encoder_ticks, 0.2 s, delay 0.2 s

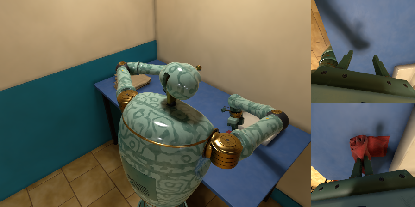R joints 97 24 -108 84 125 -105 5, 499 -168 874, -16 -22 -96, 99 -6 -15, 8. L joints 104 56 -92 123 124 -105 -19, 425 222 1002, 8 -4 -100, 87 -49 9, 60. Torso joints 305. Base. Camera -451 -370 1778, 61 52 -61, 63 -78 -4
3152,2320,817,3000,3473,853,2106,8,3235,2688,1003,3451,3463,855,1830,60,305,0,0,2048

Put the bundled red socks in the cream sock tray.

3108,2278,859,2825,3545,790,1912,6,3235,2688,1003,3451,3463,855,1829,60,305,0,0,2048
